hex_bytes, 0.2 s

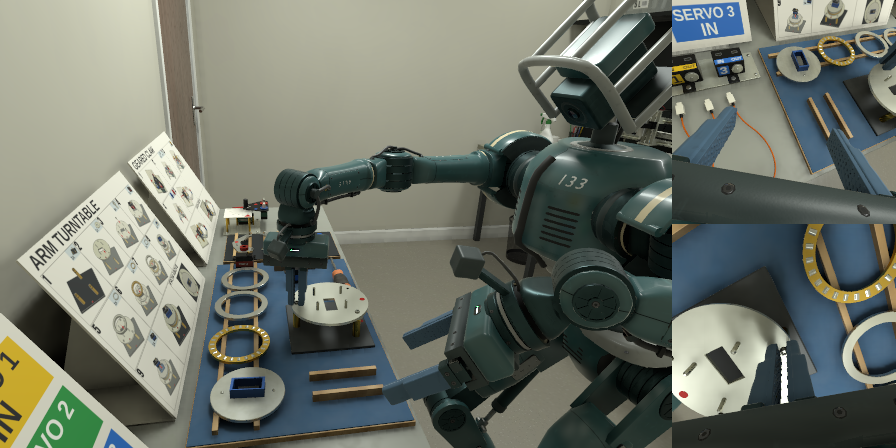R -60 416 695, -1 100 0, -100 -1 5, 8. L 91 325 405, -72 64 26, 35 1 94, 91. Base. Camera 495, 1 36 93, 100 -3 0

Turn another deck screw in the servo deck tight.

8078038008087F9D4BFFF8008008008008008002C2800800800
